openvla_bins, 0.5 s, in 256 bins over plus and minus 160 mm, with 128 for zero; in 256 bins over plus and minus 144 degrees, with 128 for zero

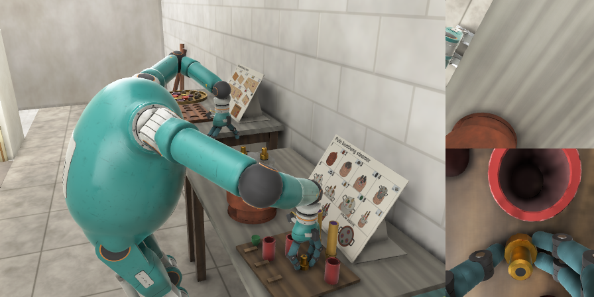R 239 338 1144, 1 93 36, 86 -20 48, 26, tips 0 -23 146, 12 20 147, -12 21 147. L 0 -15 1611, 1 92 39, 67 -30 68, 126, tips 0 95 132, 12 -93 134, -12 -93 134. Base. Camera 769, -2 -93 -37

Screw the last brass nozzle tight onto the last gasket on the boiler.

128 128 128 128 128 128 17 128 134 125 128 122 126 128 122 126 128 128 128 128 128 128 255 128 128 128 128 128 128 128 128 128 128 128 128
